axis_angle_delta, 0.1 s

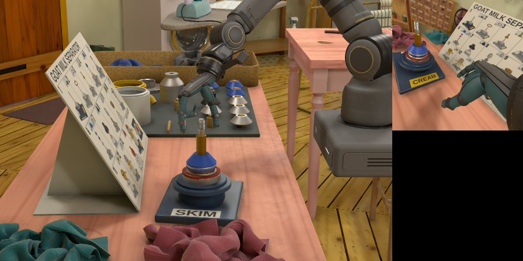R 473 210 927, -16 37 -92, 92 40 0, 44, tips 12 1 104, 12 77 105, 5 37 62. Base. Camera 466 1541 1343, 1 -95 -31, -100 -1 0

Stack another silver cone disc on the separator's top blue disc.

position: -1.2 -7.3 -0.6; rotation: 0.70 0.16 0.70 0.6; gripper: 4.3; thumb: 0.0 0.1 0.0; index: 0.0 0.0 0.0; middle: 0.0 0.0 0.0
base: 0.0 0.0 0.0
